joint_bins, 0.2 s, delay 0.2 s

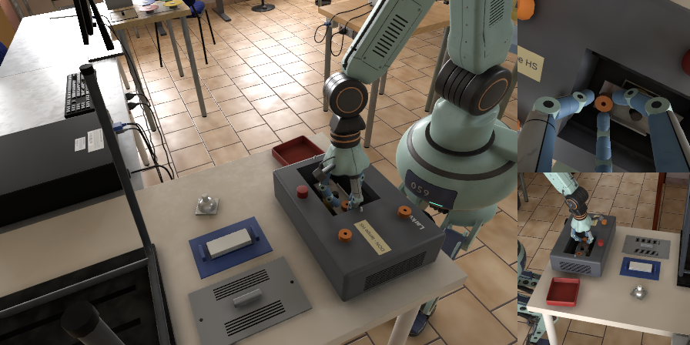R joints 18 5 129 26 36 78, 343 -60 82, 9 18 -98, -44 -87 -20, 28, tips 0 -23 147, 19 11 146, -20 11 147. Torso joints 138. Base. Camera 825 254 664, -46 -60 -65, -74 67 -9

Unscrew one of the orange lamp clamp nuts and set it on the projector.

119 124 137 110 107 222 39 128 131 128 125 126 128 132 126 128 128 128 128 128
